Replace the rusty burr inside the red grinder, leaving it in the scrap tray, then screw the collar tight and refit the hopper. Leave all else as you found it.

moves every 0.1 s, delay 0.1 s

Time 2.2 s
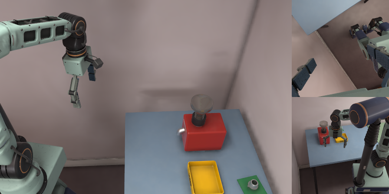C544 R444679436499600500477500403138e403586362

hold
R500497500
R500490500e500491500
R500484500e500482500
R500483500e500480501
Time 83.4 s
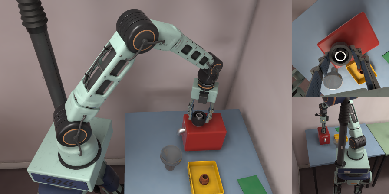C544 R557722444500600501593500463058e495598410

R500502501500552500500
R499502501500552500500
R499502501500552501500
R499502501500552501500
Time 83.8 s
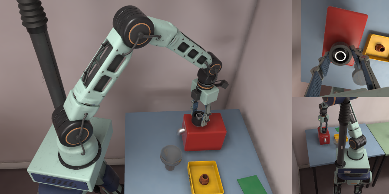C544 R557722444500600500539500408058e492598416

R499502501500552501500
R499502501500552500500
R499502501500552500500e493503516
R499502501501552500500
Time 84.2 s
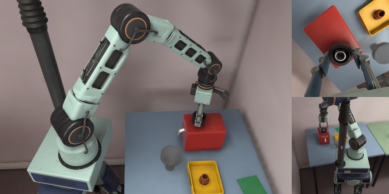C544 R557722444500600500463500407058e490599422

R499502501501552500500
R499503501501551500500
R499503501501552500500
R499503501500551500500
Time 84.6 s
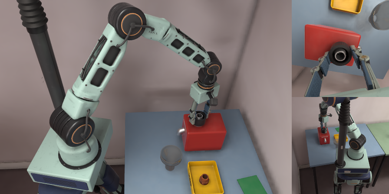C544 R557722444500600500408500461058e487600428

R499503501500551501500e493507518
R499503501500552501500
R499503501500552501500
R499503501500550501500
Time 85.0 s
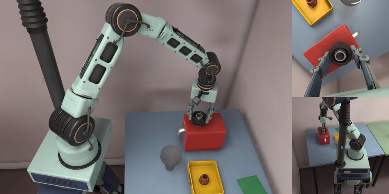C544 R557722444501600500407501538058e484603435

R499503501500536501500
R499503501500520501500
R499503501500511501500
R499503501500509501500
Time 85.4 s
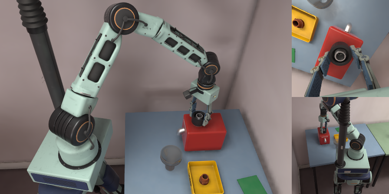C544 R557722444501600500435501576058e482605439

R499503501500509501500
R499503501500509501500
R499503501500509501500
R499503501500509501500
